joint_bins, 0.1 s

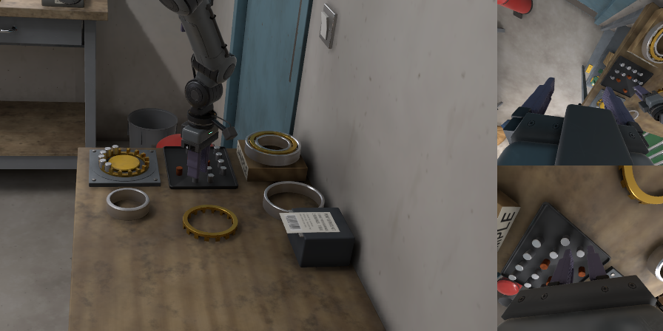R joints 63 52 -117 89 -41 -16 -3, 364 -351 891, 0 0 -100, -79 -61 0, 28. L joints 22 -10 -36 91 12 -115 26, 462 -30 1123, 0 0 -100, 0 -100 0, 94. Torso joints 664. Base. Camera -242 -1711 1726, 42 77 -48, 90 -43 10

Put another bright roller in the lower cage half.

125 126 128 124 130 129 127 36 128 128 128 128 128 128 128 255 128 128 128 128
